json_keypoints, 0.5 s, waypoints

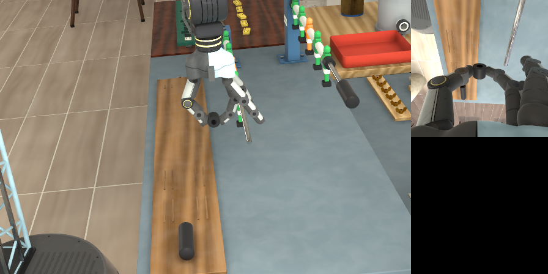R 700 -228 185, -1 1 -100, 99 14 -1, 20, tips 0 -23 174, 30 95 176, 0 20 177, -30 108 170. Camera 853 -1588 873, -11 87 -48, 99 9 -8
{"arm": {"points": [701.7, -228.5, 305.4, 680.2, -230.4, 185.7, 719.6, -224.9, 185.1], "thumb": [0.0, -22.8, 174.4], "index": [30.3, 95.5, 175.9], "middle": [0.0, 20.3, 177.4], "ring": [-30.3, 108.2, 170.2]}}

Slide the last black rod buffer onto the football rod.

{"arm": {"points": [786.6, -254.6, 242.3, 773.8, -256.4, 122.3, 798.8, -252.9, 122.2], "thumb": [0.0, 16.5, 151.9], "index": [30.3, 95.6, 175.9], "middle": [0.0, -37.7, 134.5], "ring": [-30.3, 108.4, 170.3]}}
